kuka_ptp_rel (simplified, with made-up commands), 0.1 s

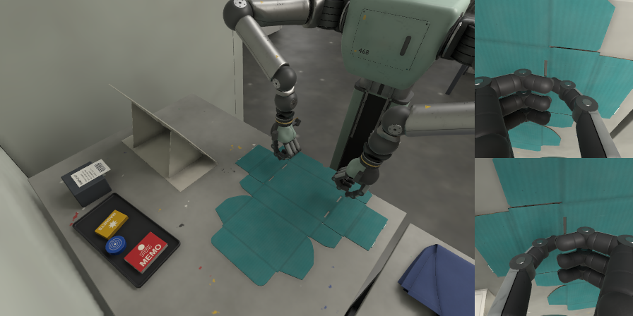R joints 98 37 -120 120 -58 -12 80, 446 -147 846, 11 9 -99, 2 100 9, 0, tips 0 0 145, 23 11 108, 0 12 109, -23 11 108. L joints 95 37 -115 119 -62 -11 78, 448 129 852, 10 -11 -99, 2 99 -11, 0, tips 0 0 145, 23 -11 108, 0 -11 108, -23 -11 108. Torso joints 736. Base. Camera 1096 234 1583, -52 -48 -71, -66 75 -3

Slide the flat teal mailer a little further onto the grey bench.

R: PTP_REL {A1 -1.11, A2 -0.28, A3 -0.33, A4 -0.78, A5 0.73, A6 -0.83, A7 -0.64}
L: PTP_REL {A1 -1.12, A2 0.01, A3 -0.42, A4 -0.78, A5 1.00, A6 -0.91, A7 -1.29}
